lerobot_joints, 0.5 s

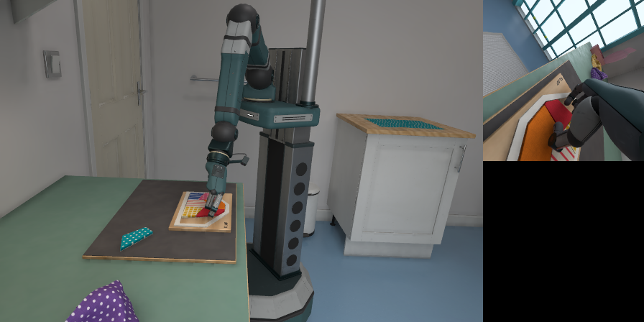R joints -46 54 107 -20 -25, 451 405 23, 23 -12 -96, 41 91 -1, 26, tips 16 18 107, 17 74 108, 6 44 63. Torso joints 702. Base. Camera 788 1168 434, -47 -83 -29, -88 48 5
{"j1.pos": -46.0, "j2.pos": 54.1, "j3.pos": 107.5, "j4.pos": -20.5, "j5.pos": -24.7, "grip.pos": 27, "thumb_x.pos": 16.3, "thumb_y.pos": 18.1, "thumb_z.pos": 106.8, "index_x.pos": 17.2, "index_y.pos": 74.1, "index_z.pos": 108.0, "middle_x.pos": 6.3, "middle_y.pos": 43.7, "middle_z.pos": 63.0, "t1.pos": 701.6, "forward.pos": 0.0, "left.pos": 0.0, "turn_left.pos": 0.0}

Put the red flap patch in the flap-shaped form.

{"j1.pos": -46.0, "j2.pos": 53.0, "j3.pos": 108.0, "j4.pos": -20.0, "j5.pos": -24.7, "grip.pos": 30, "thumb_x.pos": 15.6, "thumb_y.pos": 15.9, "thumb_z.pos": 106.8, "index_x.pos": 17.0, "index_y.pos": 76.2, "index_z.pos": 108.1, "middle_x.pos": 6.3, "middle_y.pos": 43.6, "middle_z.pos": 64.5, "t1.pos": 701.7, "forward.pos": 0.0, "left.pos": 0.0, "turn_left.pos": 0.0}
